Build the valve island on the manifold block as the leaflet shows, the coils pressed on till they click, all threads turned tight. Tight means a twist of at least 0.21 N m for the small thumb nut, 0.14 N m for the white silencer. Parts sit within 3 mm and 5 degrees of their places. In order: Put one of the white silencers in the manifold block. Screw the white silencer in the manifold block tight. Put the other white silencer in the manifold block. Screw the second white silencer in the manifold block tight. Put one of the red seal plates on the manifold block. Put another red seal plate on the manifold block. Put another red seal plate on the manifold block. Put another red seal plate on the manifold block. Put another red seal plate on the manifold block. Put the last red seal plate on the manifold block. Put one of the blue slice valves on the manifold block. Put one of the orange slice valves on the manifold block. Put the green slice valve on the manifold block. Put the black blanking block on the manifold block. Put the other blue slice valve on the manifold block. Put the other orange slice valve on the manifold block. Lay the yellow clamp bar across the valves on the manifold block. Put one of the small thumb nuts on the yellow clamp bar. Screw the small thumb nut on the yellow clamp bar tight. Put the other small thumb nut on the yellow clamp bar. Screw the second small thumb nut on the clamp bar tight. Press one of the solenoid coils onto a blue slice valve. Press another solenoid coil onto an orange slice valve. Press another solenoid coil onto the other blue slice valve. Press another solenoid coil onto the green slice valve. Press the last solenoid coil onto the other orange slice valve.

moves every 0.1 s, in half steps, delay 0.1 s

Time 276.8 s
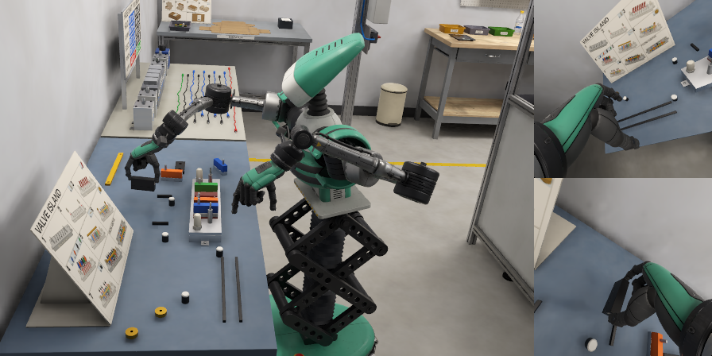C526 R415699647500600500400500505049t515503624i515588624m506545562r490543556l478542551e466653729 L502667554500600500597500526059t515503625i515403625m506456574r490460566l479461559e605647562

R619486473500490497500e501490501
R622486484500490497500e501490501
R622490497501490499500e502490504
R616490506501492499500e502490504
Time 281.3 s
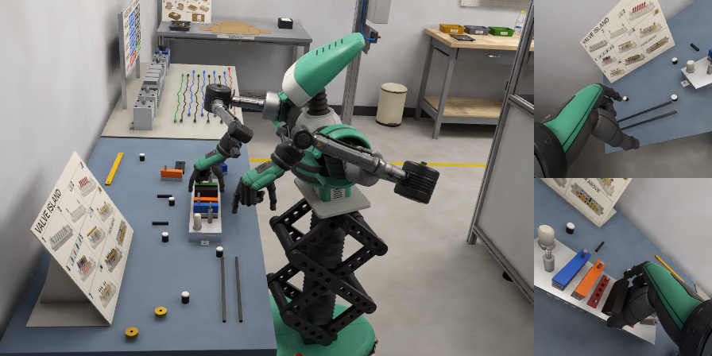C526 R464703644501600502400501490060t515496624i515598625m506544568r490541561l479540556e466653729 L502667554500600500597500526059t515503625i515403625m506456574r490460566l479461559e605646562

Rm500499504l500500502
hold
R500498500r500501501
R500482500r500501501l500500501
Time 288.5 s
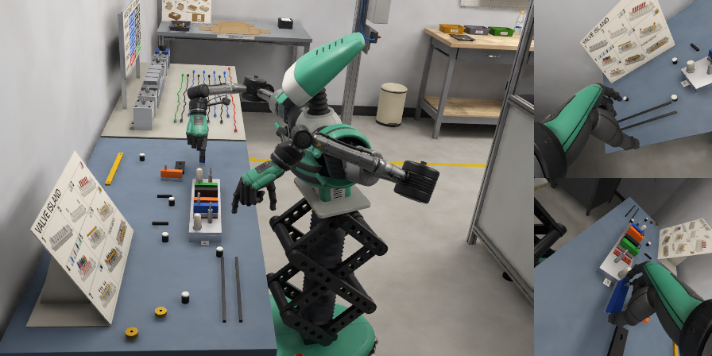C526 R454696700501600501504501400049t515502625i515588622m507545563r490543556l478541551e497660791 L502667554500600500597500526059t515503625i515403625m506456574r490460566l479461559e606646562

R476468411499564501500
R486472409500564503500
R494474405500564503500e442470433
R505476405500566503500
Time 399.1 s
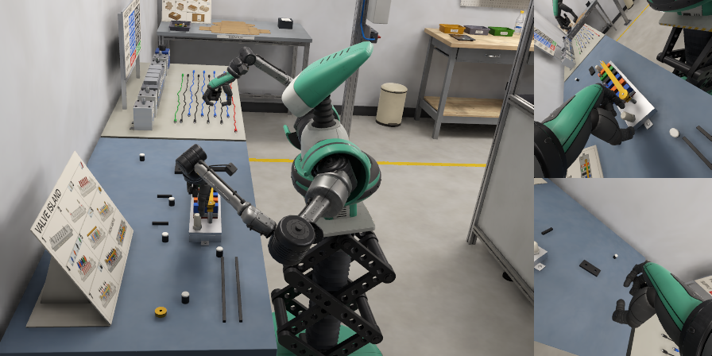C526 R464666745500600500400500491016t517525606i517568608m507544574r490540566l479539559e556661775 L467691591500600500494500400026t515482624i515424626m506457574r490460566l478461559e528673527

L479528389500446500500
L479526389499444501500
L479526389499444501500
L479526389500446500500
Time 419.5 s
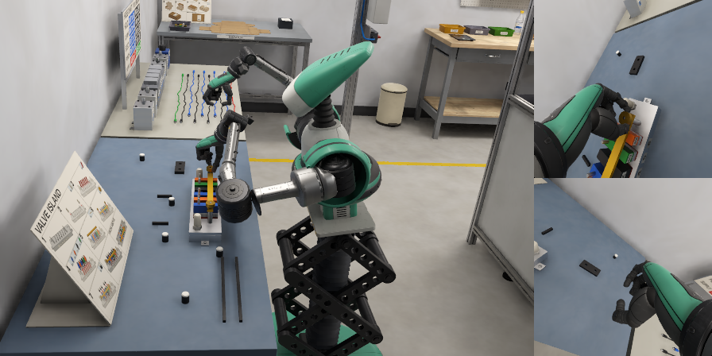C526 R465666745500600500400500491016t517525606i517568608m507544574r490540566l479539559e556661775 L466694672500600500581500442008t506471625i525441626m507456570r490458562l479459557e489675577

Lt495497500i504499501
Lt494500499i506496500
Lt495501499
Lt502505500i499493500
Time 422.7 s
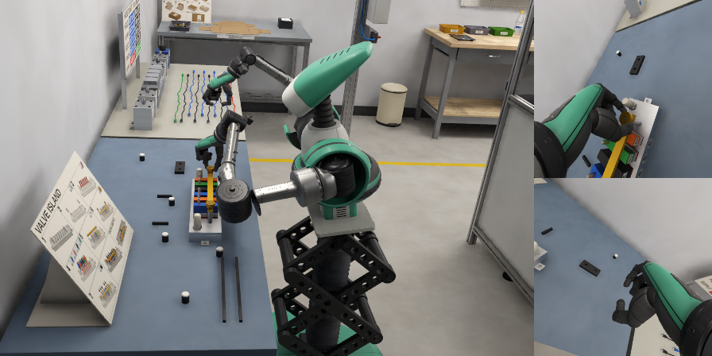C526 R464666745500600500400500491016t517525606i517568608m507544574r490540566l479539559e556661775 L466694672500600500581500442012t516473624i515437626m507456570r490458562l479459557e489675577

Lt496483496i503517495
Lt497482496i504517495
Lt497481496i504517494
Lt499480496i503518494
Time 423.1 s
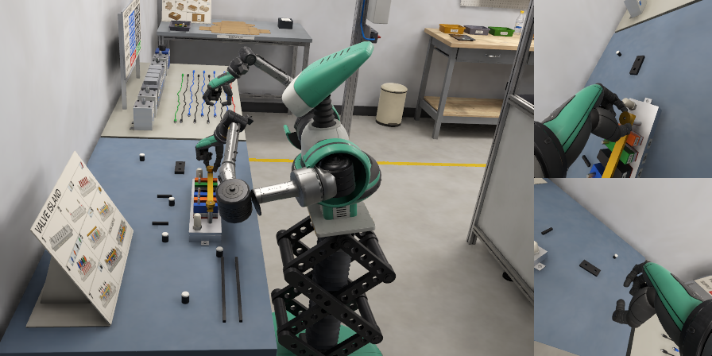C526 R464666745500600500400500491016t517525606i517568608m507544574r490540566l479539559e556661775 L466694672500600500581500442012t512473625i519438626m507456570r490458562l479459557e489675577

Lt500479496
Li499517495
Lt504480497i497517495
Lt496498500i505500500
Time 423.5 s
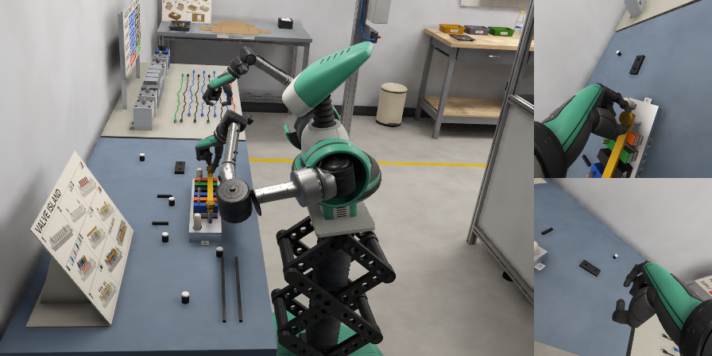C526 R465666745500600500400500491016t517525606i517568608m507544574r490540566l479539559e556661775 L466694672500600500581500442007t503470624i527442626m507456570r490458562l479459557e489675577

Lt495501500i505496500
Lt498503500i503494500
Lt505506500i497492500
Lt513508500i489491500
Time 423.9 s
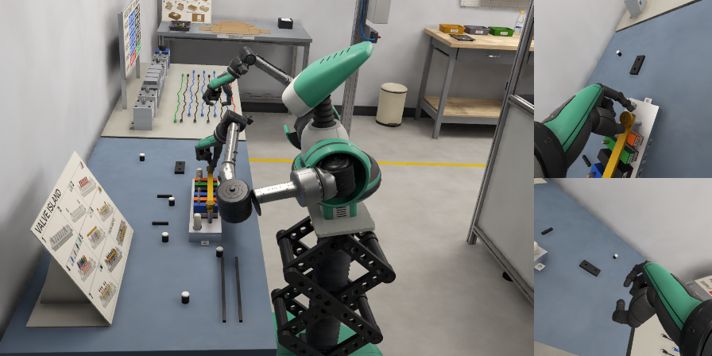C526 R464667745500600500400500491016t517525606i517568608m507544574r490540566l479539559e556661775 L466694672500600500581500442007t498470624i532441626m507456570r490458562l479459557e489675577

Lt517507500i484493500
Lt513502500i487498500
Lt507495499i494506499
Lt503486497i500514497
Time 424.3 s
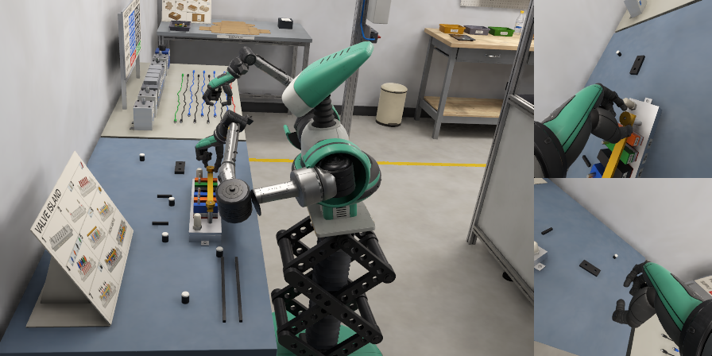C526 R464666745500600500400500491016t517525606i517568608m507544574r490540566l479539559e556661775 L466694672500600500581500442019t515478625i516432626m507456570r490458562l479459557e489675577

Lt501482496i502518496
L500500500t497483496i503517496
hold
Lt497483496i504516495
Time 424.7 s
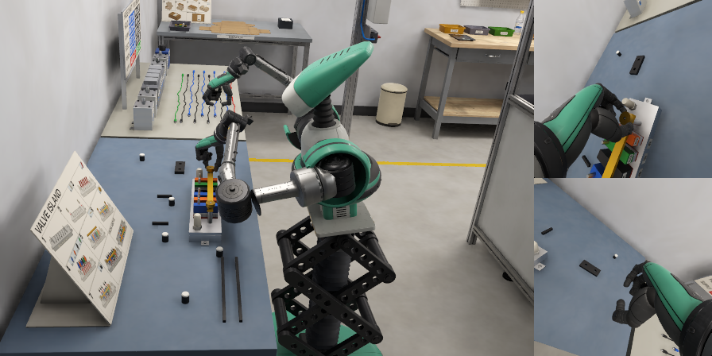C526 R464666745500600500400500491016t517525606i517568608m507544574r490540566l479539559e556661775 L466694672500600500581500442013t516474624i515437626m507456570r490458562l479459557e489675577

Lt497482496i504517494
Lt497480496i504517494
Lt498480496
Lt500479497i501517495
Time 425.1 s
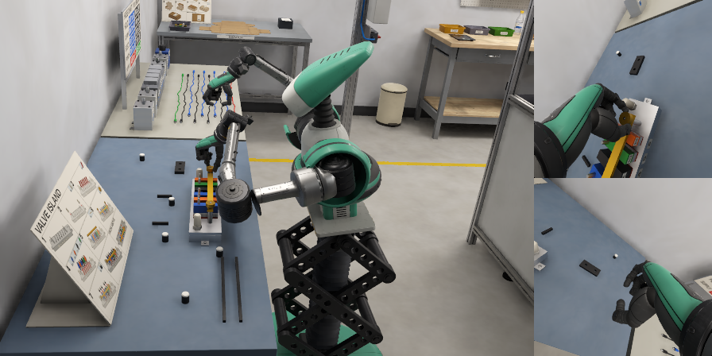C526 R465666745500600500400500491016t517525606i517568608m507544574r490540566l479539559e556661775 L466694672500600500581500442011t510474625i521439626m507456570r490458562l479459557e489675577

Lt502479497
Lt503479497i498517495
Lt496497499i504500500
Lt495500499i505497500
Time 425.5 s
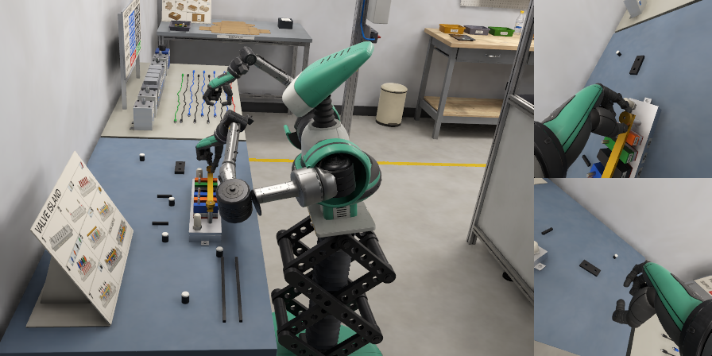C526 R465666745500600500400500491016t517525606i517568608m507544574r490540566l479539559e556661775 L466694672500600500581500442005t503469625i527444626m507456570r490458562l479459557e489675577

Lt496501499i504495500
Lt501504500i500493500
Lt509507500i492492500
Lt515508500i485492500
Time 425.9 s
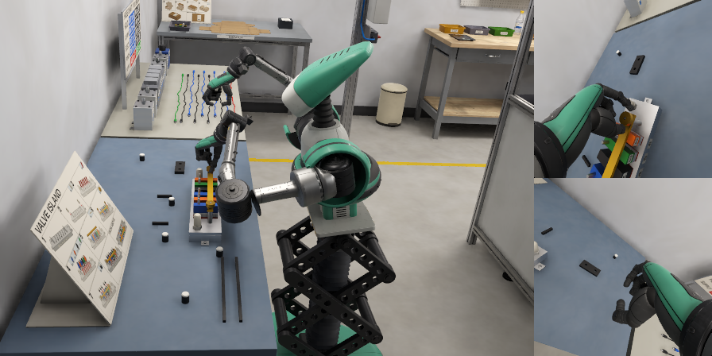C526 R464667745500600500400500491016t517525606i517568608m507544574r490540566l479539559e556661775 L465694672500600500581500442009t498471624i532439626m507456570r490458562l479459557e489675577

Lt516506500i486495500
Lt510498500i491502500
Lt505489498i498511498
Lt501482496i501518496
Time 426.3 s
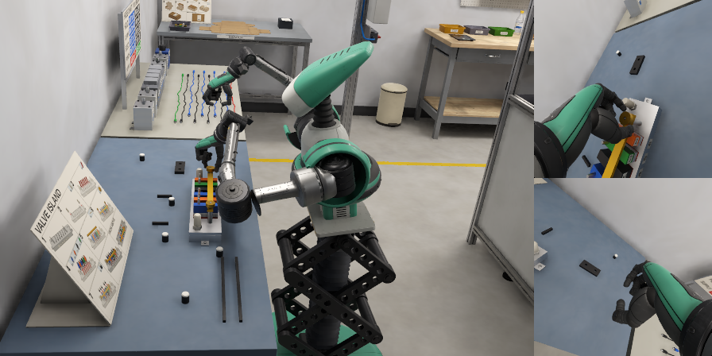C526 R464666745500600500400500491016t517525606i517568608m507544574r490540566l479539559e556661775 L466694672500600500581500442019t516478625i516432626m507456570r490458562l479459557e489675577

Lt497483496i503518495
hold
Lt496484496
Lt497483496i504517495
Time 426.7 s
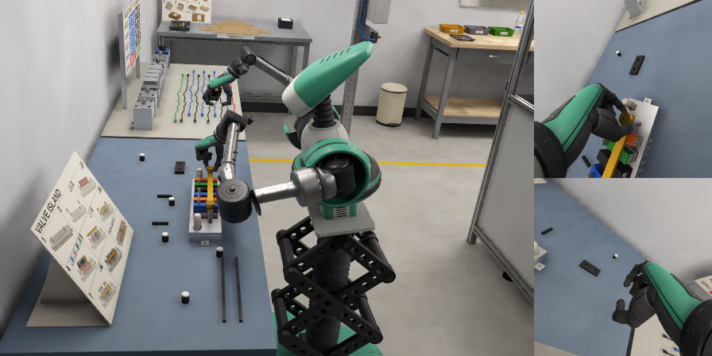C526 R464667745500600500400500491016t517525606i517568608m507544574r490540566l479539559e556661776 L466694672500600500581500442012t515473624i516437626m507456570r490458562l479459557e489675577

Lt496482496
Lt497481496i504518494
Lt498480496i503518494
Lt499479497i501518495
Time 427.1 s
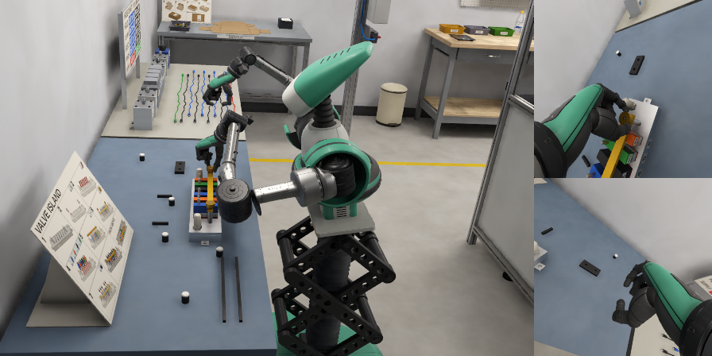C526 R465666745500600500400500491016t517525606i517568608m507544574r490540566l479539559e556661775 L466694672500600500581500442010t510473625i523439626m507456570r490458562l479459557e489675577

Lt501479497i498517495
Lt494496500i503500501
Lt494498499i505498500
Lt494500499i505496500
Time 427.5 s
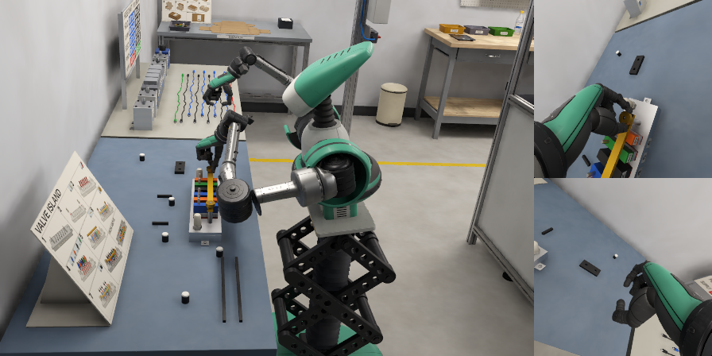C526 R465666745500600500400500491016t517525606i517568608m507544574r490540566l479539559e556661775 L466694672500600500581500442006t502470625i529444626m507456570r490458562l479459557e489675577

Lt498502499i502495500
Lt506506500i495492500
Lt513508500i487491500
Lt517507500i484494500
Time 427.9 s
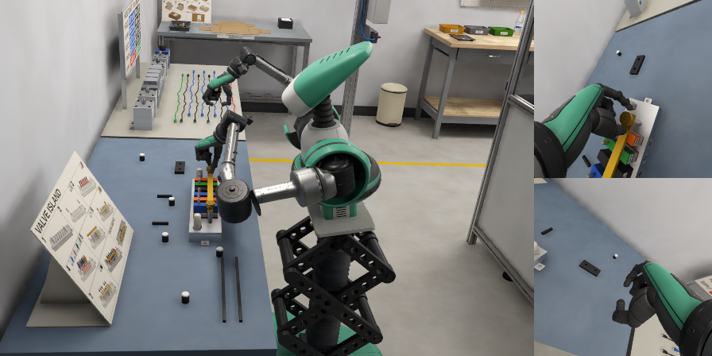C526 R464667745500600500400500491016t517525606i517568608m507544574r490540566l479539559e556661775 L465694672500600500581500442013t502473625i529436626m507456570r490458562l479459557e489675577

Lt513502500i489499500
Lt507493499i496508499
Lt502484497i501516497
Lt500482496i502518496
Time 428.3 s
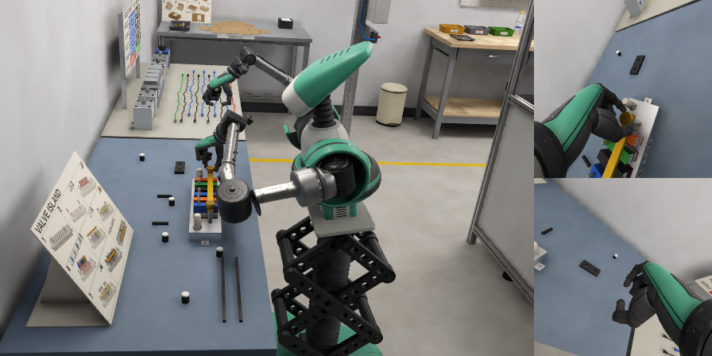C526 R464667745500600500400500491016t517525606i517568608m507544574r490540566l479539559e556661775 L466694672500600500581500442014t517475625i516435626m507456570r490458562l479459557e489675577

Lt496484496i502517495
Li503517495
Lt496483496i504517494
Lt496482496i505517494
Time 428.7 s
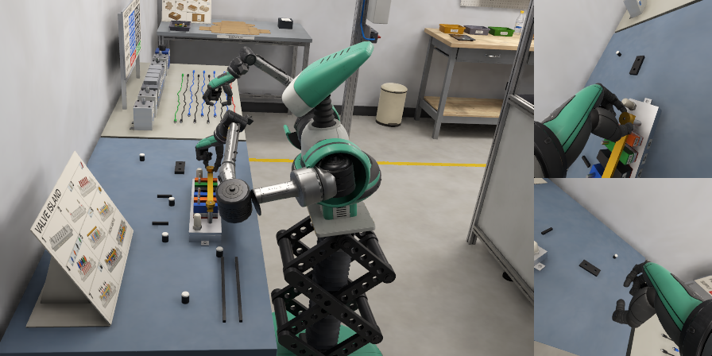C526 R464667745500600500400500491016t517525606i517568608m507544574r490540566l479539559e556661776 L466694672500600500581500442012t515474625i516437626m507456570r490458562l479459557e489675577

Lt496481496i504518494
Lt497480496i503518494
Lt499479496
Li499517495
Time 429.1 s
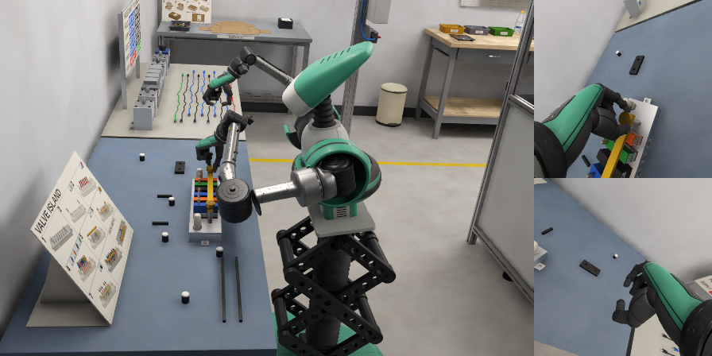C526 R465666745500600500400500491016t517525606i517568608m507544574r490540566l479539559e556661775 L466694672500600500581500442008t508472625i525441626m507456570r490458562l479459557e489675577

Lt503480496
Lt494497500i503499501
Lt493500500i504495501
Lt495501499i504494500
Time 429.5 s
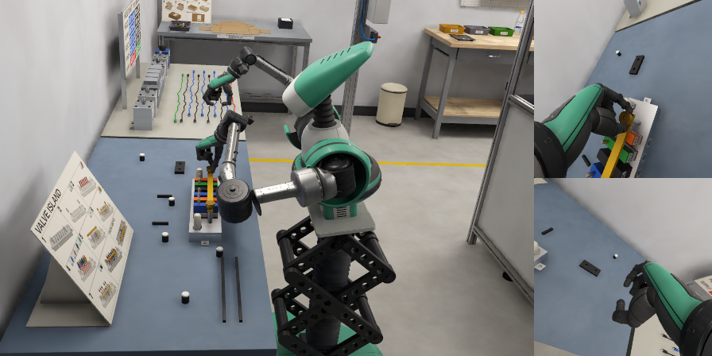C526 R465666745500600500400500491016t517525606i517568608m507544574r490540566l479539559e556661775 L466694672500600500581500442005t501470625i530444626m507456570r490458562l479459557e489675577

Lt502504499i498492500
Lt510508500i490491500
Lt516508500i484493500
Lt515504500i487497500
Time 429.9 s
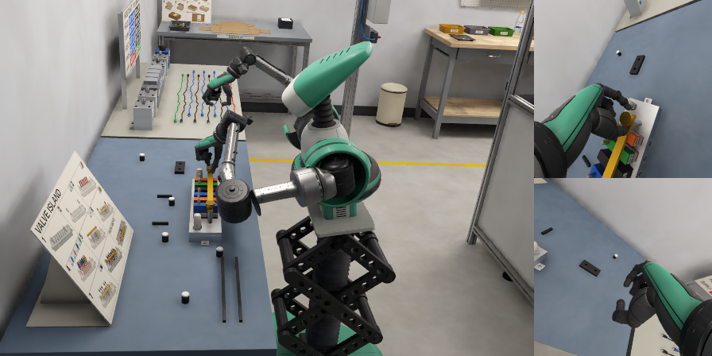C526 R464667745500600500400500491016t517525606i517568608m507544574r490540566l479539559e556661775 L465694672500600500581500442016t505475625i525434626m507456570r490458562l479459557e489675577

Lt509496499i493504499
Lt504487498i500513498
Lt501482496i502518496
Lt497484496i503517495
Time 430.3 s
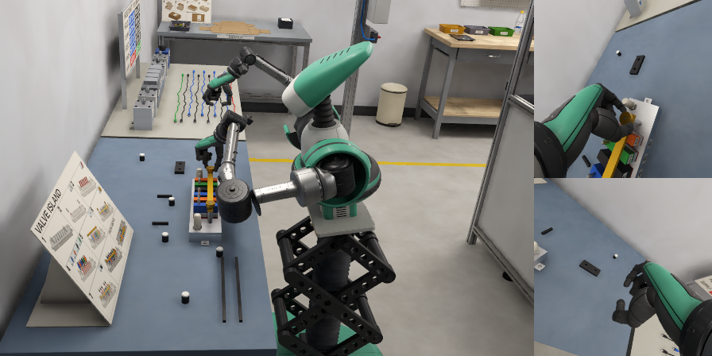C526 R464667745500600500400500491016t517525606i517568608m507544574r490540566l479539559e556661775 L466694672500600500581500442013t517474624i515436626m507456570r490458562l479459557e489675577

Li503517495
Lt496484496
Lt497483496i504517495
Lt498481496i504517494
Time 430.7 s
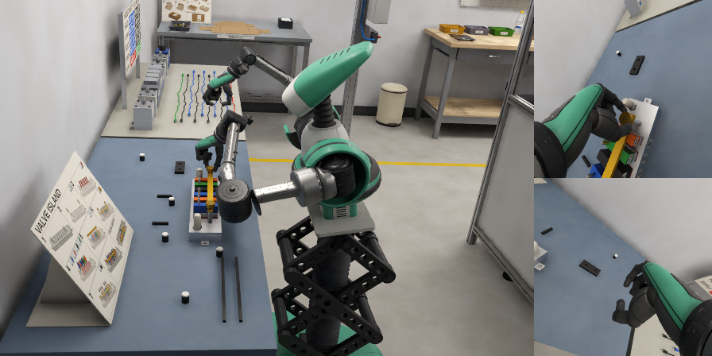C526 R464667745500600500400500491016t517525606i517568608m507544574r490540566l479539559e556661775 L466694672500600500581500442012t513474624i517437626m507456570r490458562l479459557e489675577

Lt499480496i504518494
Lt500479496
Lt502479497i500518495
Lt504480497
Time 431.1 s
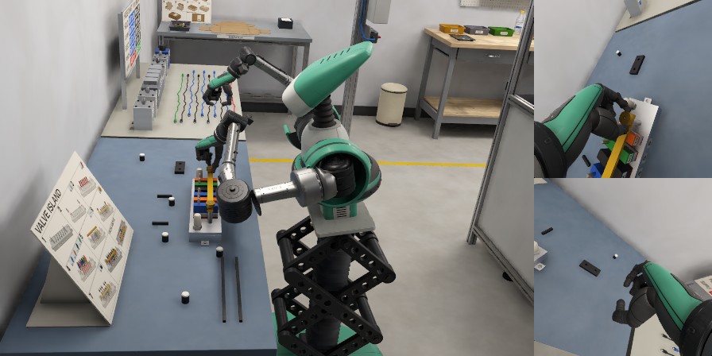C526 R465666745500600500400500491016t517525606i517568608m507544574r490540566l479539559e556661775 L466694672500600500581500442007t505471624i526441626m507456570r490458562l479459557e489675577

Lt497497500i504501500
Lt496500500i504497500
L499502501t496501500i504496500
Lt500503500i500494500
